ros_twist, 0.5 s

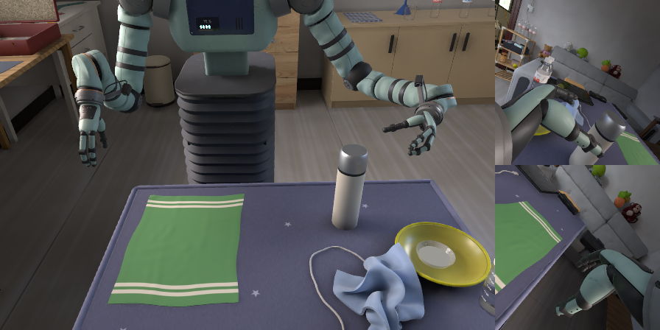R 464 -276 851, 2 0 -100, 100 0 2, 73, tips 13 -3 104, 18 82 105, 3 82 105. L 457 433 882, 31 -92 -26, -95 -32 -2, 81, tips 13 10 103, 18 -89 104, 3 -89 105. Base. Camera 1252 126 1317, -84 -5 -54, -4 100 -3

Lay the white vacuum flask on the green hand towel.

right_twist: {linear: {x: -0.003, y: -0.004, z: -0.015}, angular: {x: 0.00, y: -0.02, z: 0.00}}
right_gripper: {position: 0.072}
right_thumb: {thumb_x: 0.000, thumb_y: 0.000, thumb_z: 0.000}
right_index: {index_x: 0.000, index_y: 0.000, index_z: 0.000}
right_middle: {middle_x: 0.000, middle_y: 0.000, middle_z: 0.000}
left_twist: {linear: {x: 0.019, y: -0.008, z: -0.005}, angular: {x: -0.19, y: -0.03, z: 0.05}}
left_gripper: {position: 0.081}
left_thumb: {thumb_x: 0.000, thumb_y: 0.000, thumb_z: 0.000}
left_index: {index_x: 0.000, index_y: 0.000, index_z: 0.000}
left_middle: {middle_x: 0.000, middle_y: 0.000, middle_z: 0.000}
cmd_vel: {linear: {x: 0.000, y: 0.000}, angular: {z: 0.000}}
